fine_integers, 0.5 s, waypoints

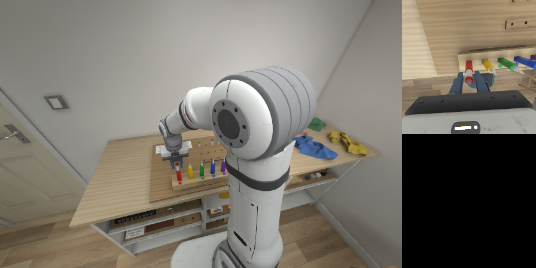R 430 160 172, 1 0 -100, 3 -100 0, 27. Base. Camera 8 133 679, 77 -16 -62, -20 -98 0
42955,16022,17177,-31399,-452,-155,2689,0,0,0

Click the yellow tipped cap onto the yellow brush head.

45773,14865,20371,-31401,369,-169,2989,13,1,4
